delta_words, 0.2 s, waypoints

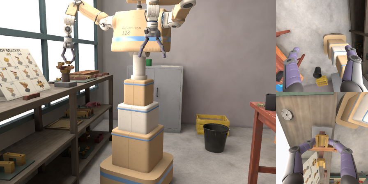R -529 71 1779, -1 100 0, 97 1 -22, 27, tips 0 -22 145, 0 21 145. L 77 12 1305, 0 100 0, -90 0 44, 126, tips 0 75 146, 0 -74 147. Base. Camera 1078, 0 17 99, 100 -1 0

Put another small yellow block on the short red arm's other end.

R down 4 tipaway 0 close 14t500531485i500457475 L right 0 tipaway 0 B500499500
